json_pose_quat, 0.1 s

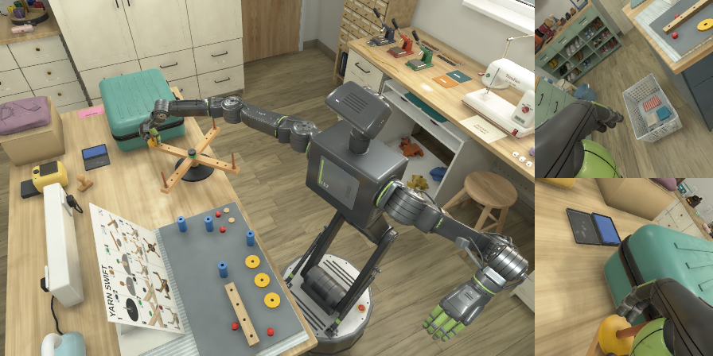R 381 -826 90, -6 -2 -100, 42 -91 -1, 44, tips 15 15 125, 24 74 125, 6 75 125, -10 42 59, -21 41 54. L 200 473 206, 0 1 -100, -98 17 0, 96, tips 15 12 123, 21 -106 124, 4 -106 125, -13 -107 122, -28 -104 102. Base. Camera 814 460 1150, -46 -52 -72, -75 66 0
{"right": {"position": [0.381, -0.826, 0.090], "rotation": [0.002, 0.976, 0.216, -0.032], "gripper": 0.044, "thumb": [0.015, 0.015, 0.125], "index": [0.024, 0.074, 0.125], "middle": [0.006, 0.075, 0.125], "ring": [-0.010, 0.042, 0.059], "little": [-0.021, 0.041, 0.054]}, "left": {"position": [0.200, 0.473, 0.206], "rotation": [0.002, -0.643, 0.766, 0.003], "gripper": 0.096, "thumb": [0.015, 0.012, 0.123], "index": [0.021, -0.106, 0.124], "middle": [0.004, -0.106, 0.125], "ring": [-0.013, -0.107, 0.122], "little": [-0.028, -0.104, 0.102]}, "base": [0.000, 0.000, 0.000]}

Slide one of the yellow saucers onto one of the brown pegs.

{"right": {"gripper": 0.029, "thumb": [0.015, 0.020, 0.124], "index": [0.024, 0.071, 0.125], "middle": [0.006, 0.074, 0.125], "ring": [-0.010, 0.041, 0.059]}, "left": {"rotation": [0.001, -0.643, 0.766, 0.003]}}
